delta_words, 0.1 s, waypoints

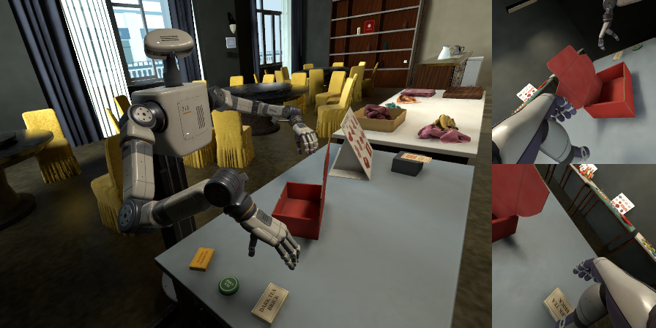R 28 466 484, -2 100 0, 97 2 -24, 88, tips 15 -5 125, 21 98 125, 4 98 125, -13 99 122, -28 99 105. L 233 425 1065, 10 94 -34, -24 35 91, 62, tips 15 -8 125, 21 -85 125, 4 -85 125, -13 -86 122, -28 -88 109. Base. Camera 597, -3 40 92, 100 8 0

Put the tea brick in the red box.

R left 9 down 17 near 28 cw 5 close 1t500501499i500500500m500500500r500500500l500500500 L down 1 near 1 close 1t500500500i500501500l500500500 B500500500
